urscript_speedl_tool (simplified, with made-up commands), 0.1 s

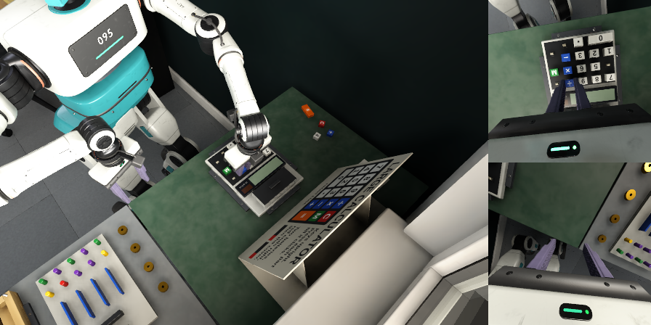R -339 818 423, 0 100 0, -52 0 -85, 70. L -33 857 504, -14 98 15, 75 0 66, 21. Base. Camera 905, -3 85 52, 100 3 0

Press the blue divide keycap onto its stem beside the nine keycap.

right: speedl(in_tool([0.000, 0.000, 0.000, 0.00, 0.00, 0.00]), a=5)
right: rq_move(116)
left: speedl(in_tool([0.001, 0.006, 0.031, 0.00, 0.00, 0.00]), a=5)
left: rq_move(255)
set_base([0.000, 0.000, 0.00])
